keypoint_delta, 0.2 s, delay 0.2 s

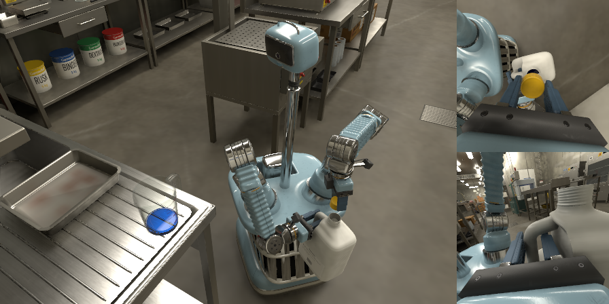R 301 983 822, 88 1 47, 47 0 -88, 34. L 329 832 761, 12 99 1, 5 0 -100, 47. Camera 1704, -2 63 78, 100 4 0

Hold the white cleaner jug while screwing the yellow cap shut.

R500497500516499472485497531 L502531494499502517501499497
